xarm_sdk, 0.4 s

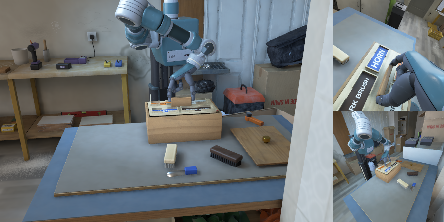R 428 -116 157, 30 -8 -95, -26 -97 0, 50, tips 15 3 125, 15 91 126, 7 45 63, -10 43 56, -22 42 51. Base. Camera 1492 -586 557, -87 33 -36, 36 93 -2
arm.set_servo_cartesian([428.1, -115.6, 157.0, -179.9, -18.2, -15.0])
arm.set_gripper_position(447)
arm.move_thumb(14.9, 2.7, 124.5)
arm.move_index(14.5, 91.1, 125.7)
arm.move_middle(6.6, 45.0, 62.8)
arm.move_ring(-10.0, 43.0, 55.8)
arm.move_little(-21.9, 42.0, 50.7)
base.move(0.0, 0.0, 0.0)

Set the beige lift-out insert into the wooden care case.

arm.set_servo_cartesian([428.1, -115.3, 147.3, -179.9, -18.2, -14.9])
arm.set_gripper_position(310)
arm.move_thumb(16.6, 35.0, 121.0)
arm.move_index(17.6, 59.0, 123.2)
arm.move_middle(6.6, 44.6, 63.1)
arm.move_ring(-10.1, 43.3, 55.6)
arm.move_little(-21.5, 41.9, 50.7)
base.move(-0.1, 0.0, 0.0)
